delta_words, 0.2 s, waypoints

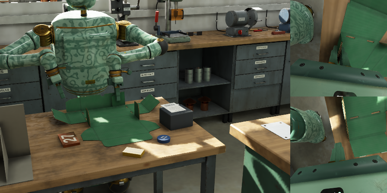R -437 561 1702, 26 96 4, 36 -5 -93, 0. L -157 600 1761, 5 99 -12, 36 -13 -93, 9. Base. Camera 644, 0 32 95, 100 2 0

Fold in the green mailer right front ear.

R right 8 down 37 near 3 tipnear 4 cw 1 tipright 2 open 1 L down 2 tipaway 0 close 4
